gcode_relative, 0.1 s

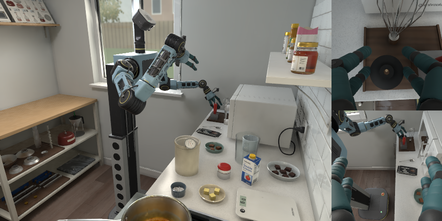R 364 -106 501, -11 87 -48, 99 6 -12, 112, tips 19 -66 131, 19 66 131, -19 66 131, -19 -66 131. L 449 536 84, 64 -5 -76, -7 -100 0, 44, tips 19 30 131, 19 -30 131, -19 -33 132, -19 34 131. Base. Camera 738 -1212 650, -37 87 -33, 92 39 -1

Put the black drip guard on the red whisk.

T2 G91 G1 X-2.3 Y-1.9 Z24.6 A0.0 B0.0 C0.0 S43.5
T2 M100 (middle) 0.0 1.1 -0.1
T2 M100 (ring) 0.0 -1.0 0.0
